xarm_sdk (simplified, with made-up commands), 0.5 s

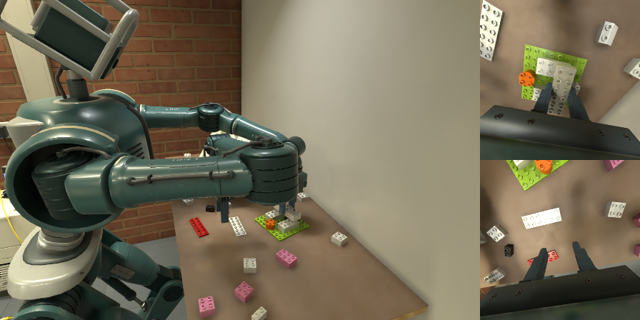R 334 -39 850, 0 0 -100, 0 -100 0, 48. L 555 -24 813, -1 1 -100, 96 27 -1, 30. Base. Camera 191 -659 1287, 28 88 -39, 95 -30 0
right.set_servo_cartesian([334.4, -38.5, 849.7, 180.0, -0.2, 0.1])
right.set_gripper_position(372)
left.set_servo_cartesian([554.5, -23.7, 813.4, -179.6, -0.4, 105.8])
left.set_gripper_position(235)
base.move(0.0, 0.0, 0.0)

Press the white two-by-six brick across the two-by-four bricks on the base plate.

right.set_servo_cartesian([334.3, -38.5, 849.8, 179.9, -0.3, 0.1])
left.set_servo_cartesian([550.2, -25.9, 808.3, -180.0, -0.1, 105.8])
left.set_gripper_position(161)
base.move(0.1, 0.0, 0.0)
